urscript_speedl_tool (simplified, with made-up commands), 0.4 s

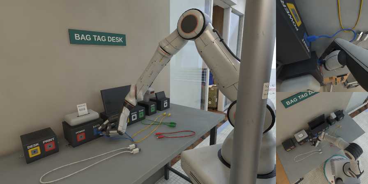R -220 367 765, -96 29 0, 27 90 -33, 0, tips 13 60 175, 22 81 180, 9 64 90, -15 61 79, -31 60 72. Base. Camera 1268, -1 20 98, 100 5 0

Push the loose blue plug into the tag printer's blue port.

speedl(in_tool([0.006, -0.008, 0.004, -0.08, 0.05, 0.11]), a=5)
rq_move(255)
set_thumb([0.000, 0.000, 0.000])
set_index([0.000, 0.000, 0.000])
set_middle([0.000, 0.000, 0.000])
set_ring([0.000, 0.000, 0.000])
set_little([0.000, 0.000, 0.000])
set_base([0.000, 0.000, 0.000])
